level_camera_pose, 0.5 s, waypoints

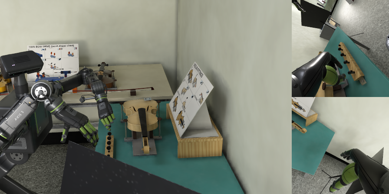R -249 603 1083, 0 100 0, 100 0 -7, 96, tips 15 -12 123, 21 106 124, 4 106 125, -13 107 122, -28 104 102. L -211 837 1639, 35 94 2, -7 0 100, 9, tips 15 -29 124, 15 -64 126, 6 -44 75, -10 -40 66, -21 -39 60. Base. Camera 931, -1 38 93, 100 2 0
R438651521500600500600500493096t500500500i500500500m500500500r500500500l500500500 L447709660535594502493500600009t500500500i500500500m500500500r500500500l500500500 B500500500

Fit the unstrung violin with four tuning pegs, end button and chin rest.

L447719661535594501493501600010t500499500
